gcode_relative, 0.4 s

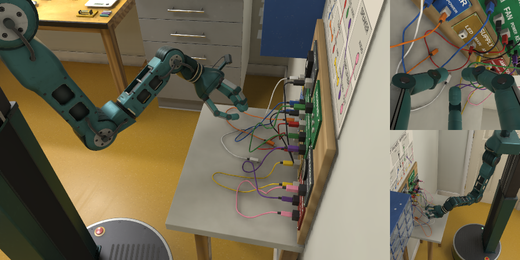R 515 183 123, 73 -43 -53, -22 -88 42, 23, tips 0 -20 152, 17 10 153, -17 10 152. Camera 447 -539 746, -6 72 -69, 100 3 -6

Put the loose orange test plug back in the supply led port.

G91 G1 X28.0 Y12.9 Z-52.8 A-0.2 B0.2 C-3.2 S23.3
